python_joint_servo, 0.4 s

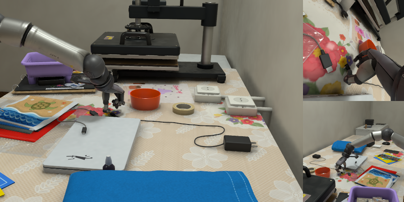R joints 134 46 -12 60 17 -45 -78, 536 -486 15, 1 -4 -100, 94 34 0, 19, tips 14 17 90, 14 61 92, 5 36 62, -8 34 55. Torso joints 578. Camera 5 -1340 430, 59 72 -35, 78 -63 2
arm.servo_j([2.347, 0.808, -0.207, 1.050, 0.301, -0.780, -1.363])
arm.gripper.move(0.019)
arm.move_thumb(0.014, 0.017, 0.090)
arm.move_index(0.014, 0.061, 0.092)
arm.move_middle(0.005, 0.036, 0.062)
arm.move_ring(-0.008, 0.034, 0.055)
torso.move(0.578)

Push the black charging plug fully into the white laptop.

arm.servo_j([2.454, 0.690, -0.356, 1.277, 0.376, -0.484, -1.094])
arm.move_index(0.013, 0.061, 0.092)
arm.move_middle(0.005, 0.037, 0.062)
